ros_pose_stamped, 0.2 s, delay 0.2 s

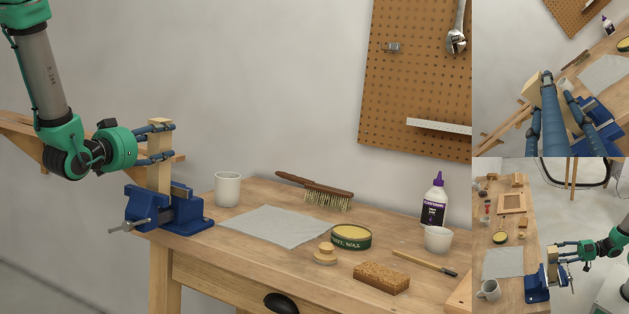R 612 -457 253, 71 -71 0, -71 -71 0, 62. Camera -767 -399 562, 95 -17 -24, -16 -99 6
pose: {position: {x: 0.6121, y: -0.4575, z: 0.2533}, orientation: {x: 0.654, y: -0.270, z: 0.653, w: 0.271}}
gripper: {position: 0.0623}

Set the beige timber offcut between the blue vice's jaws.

pose: {position: {x: 0.6120, y: -0.4568, z: 0.2364}, orientation: {x: 0.654, y: -0.271, z: 0.653, w: 0.270}}
gripper: {position: 0.0527}
